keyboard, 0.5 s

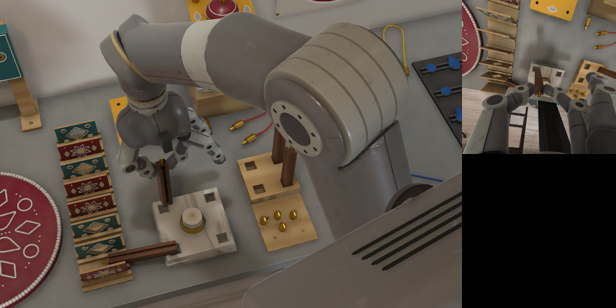R -113 938 635, 3 100 2, 90 -4 44, 12, tips 0 -19 175, 30 98 176, 0 16 177, -30 94 176. Base. Camera 1931, 1 82 57, 100 -1 0

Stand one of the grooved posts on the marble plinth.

> a6 f1 s4 e8 x12
